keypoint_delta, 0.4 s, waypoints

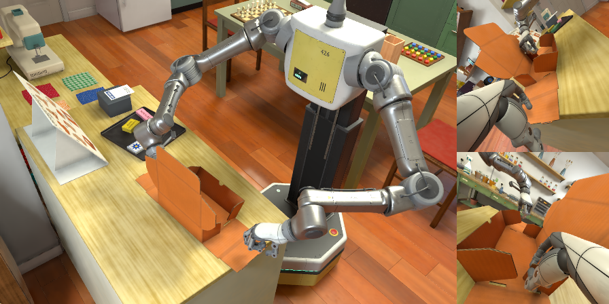R -146 1058 957, 20 96 -18, 44 -25 -86, 0, tips 19 44 122, 20 60 123, 7 49 67, -11 47 59. L 136 1069 726, -18 98 -9, 93 14 -33, 26, tips 15 -21 122, 17 -80 123, 7 -47 80, -11 -44 72. Camera 1096, 3 67 74, 100 -4 0

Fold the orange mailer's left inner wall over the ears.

R498515500507500509511498501t501514494i502487492m500500501r500499501 L499502502505500498497499501t500500500i500500500m500500501r500500500
